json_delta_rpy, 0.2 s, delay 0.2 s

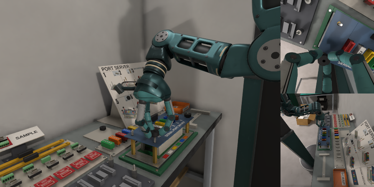R 213 -158 107, -2 -1 -100, -89 -46 2, 18, tips 0 -20 152, 9 5 148, -18 11 152. Base. Camera 415 270 320, -35 -91 -22, -93 37 -3

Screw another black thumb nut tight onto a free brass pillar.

{"arm": {"position": {"x": 0.2, "y": 0.9, "z": 0.8}, "grip": 0.02}}
